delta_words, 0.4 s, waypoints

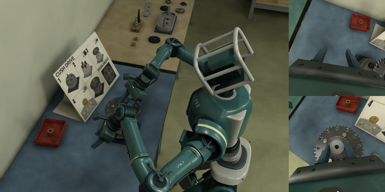R -41 1129 1164, -56 78 -28, -45 -1 89, 43. L -141 1100 930, -57 82 7, 14 2 99, 59. Base. Camera 2168, 3 67 74, 100 -5 0

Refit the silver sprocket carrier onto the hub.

R down 3 tipaway 0 close 10 L right 1 ccw 1 B500500500
